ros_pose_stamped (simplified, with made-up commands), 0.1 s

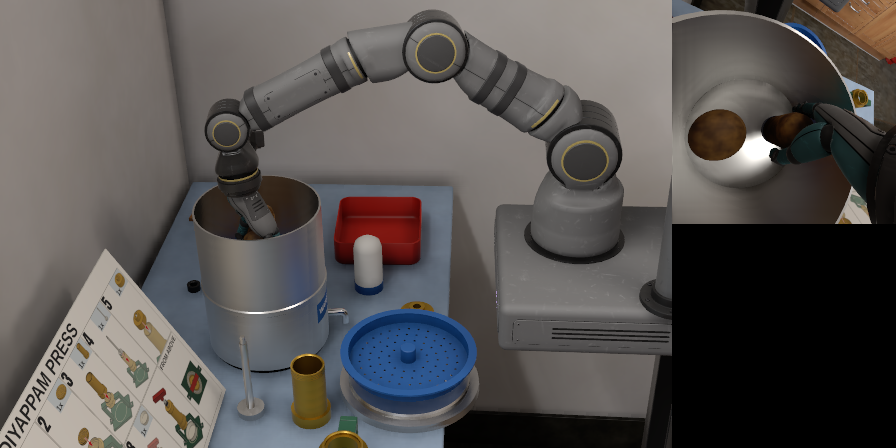R 561 38 938, 41 -27 -87, -72 48 -49, 70, tips 12 31 104, 21 112 91, 4 115 97. Base. Camera 237 1311 1780, 12 -84 -53, -99 -11 -5
pose: {position: {x: 0.5608, y: 0.0380, z: 0.9381}, orientation: {x: -0.457, y: 0.852, z: -0.225, w: 0.122}}
gripper: {position: 0.0697}
thumb: {thumb_x: 0.0125, thumb_y: 0.0311, thumb_z: 0.1041}
index: {index_x: 0.0205, index_y: 0.1115, index_z: 0.0906}
middle: {middle_x: 0.0037, middle_y: 0.1151, middle_z: 0.0971}
base: {forward: 0.0000, left: 0.0000, turn_left: 0.000}

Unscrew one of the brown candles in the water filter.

pose: {position: {x: 0.5610, y: 0.0363, z: 0.9385}, orientation: {x: -0.434, y: 0.861, z: -0.235, w: 0.118}}
gripper: {position: 0.0695}
thumb: {thumb_x: 0.0127, thumb_y: 0.0320, thumb_z: 0.1033}
index: {index_x: 0.0206, index_y: 0.1121, index_z: 0.0903}
middle: {middle_x: 0.0034, middle_y: 0.1154, middle_z: 0.0968}
base: {forward: -0.0001, left: -0.0001, turn_left: 0.000}
